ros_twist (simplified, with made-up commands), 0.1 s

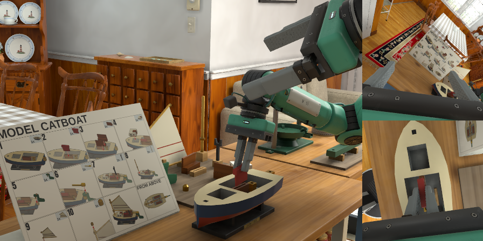R 524 -220 135, 16 29 -94, 87 -49 0, 12. L 466 318 450, 83 -36 -43, -17 -89 42, 110. Camera 450 995 527, 18 -96 -23, -98 -19 2

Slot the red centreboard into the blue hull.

right_twist: {linear: {x: 0.000, y: 0.021, z: -0.021}, angular: {x: 0.05, y: -0.02, z: 0.00}}
right_gripper: {position: 0.000}
left_twist: {linear: {x: 0.000, y: 0.000, z: 0.000}, angular: {x: 0.00, y: 0.00, z: 0.00}}
left_gripper: {position: 0.110}
